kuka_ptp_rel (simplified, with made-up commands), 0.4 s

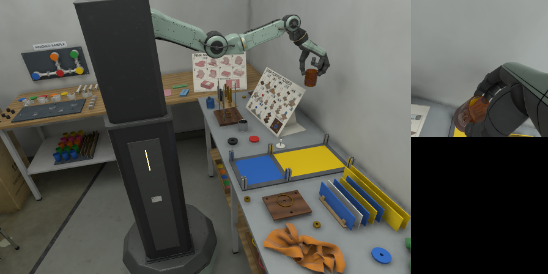R joints 93 58 48 -10 -70 16, 24 -826 395, 1 0 -100, -31 -95 0, 51, tips 20 20 148, 31 90 150, 8 91 150, -13 51 68. Torso joints 798. Base. Camera -1143 -115 885, 83 -12 -54, -19 -98 -7

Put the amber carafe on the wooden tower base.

PTP_REL {A1 0.61, A2 0.09, A3 -0.13, A4 0.67, A5 0.11, A6 -0.51}
GRIP(36.3)
SET_base({forward 84.4, left -0.3, turn_left -0.40})
